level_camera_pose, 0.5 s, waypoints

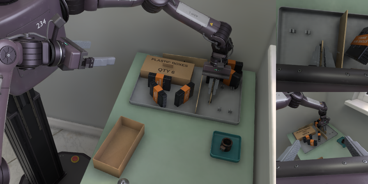R -113 574 715, 73 42 54, 64 -13 -76, 110. L 316 991 970, -10 93 -36, -97 0 26, 9. Base. Camera 1052, 0 72 70, 100 0 0
R472643429573542554564487424110 L579748493490593464403500526009 B500500500

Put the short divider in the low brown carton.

L579748493491593464403500526000
